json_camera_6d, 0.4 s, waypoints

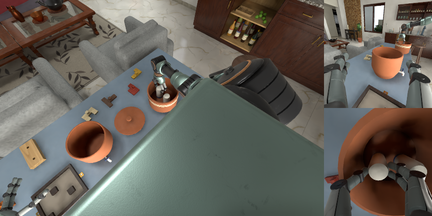R -19 -142 972, 0 47 88, 69 64 -34, 43, tips 0 -30 146, 12 30 146, -12 29 147. L -558 335 579, 28 -80 53, 96 24 -14, 126, tips 0 75 145, 12 -74 147, -12 -74 147. Base. Camera 915, 0 -47 -88
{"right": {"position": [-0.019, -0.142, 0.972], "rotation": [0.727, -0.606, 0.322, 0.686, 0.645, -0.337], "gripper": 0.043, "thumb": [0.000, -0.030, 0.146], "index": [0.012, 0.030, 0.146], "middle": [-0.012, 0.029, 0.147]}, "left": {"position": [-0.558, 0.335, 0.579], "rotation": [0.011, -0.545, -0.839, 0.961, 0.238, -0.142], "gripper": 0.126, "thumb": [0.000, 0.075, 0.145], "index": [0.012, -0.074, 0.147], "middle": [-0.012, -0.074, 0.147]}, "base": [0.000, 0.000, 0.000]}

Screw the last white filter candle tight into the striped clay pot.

{"right": {"position": [-0.019, -0.143, 0.970], "rotation": [0.229, -0.860, 0.457, 0.974, 0.203, -0.105], "gripper": 0.051, "thumb": [0.000, -0.035, 0.146], "index": [0.012, 0.034, 0.147], "middle": [-0.012, 0.034, 0.147]}, "left": {"position": [-0.558, 0.335, 0.579], "rotation": [0.012, -0.544, -0.839, 0.961, 0.238, -0.141], "gripper": 0.126, "thumb": [0.000, 0.075, 0.145], "index": [0.012, -0.074, 0.147], "middle": [-0.012, -0.074, 0.147]}, "base": [-0.001, 0.000, -0.001]}
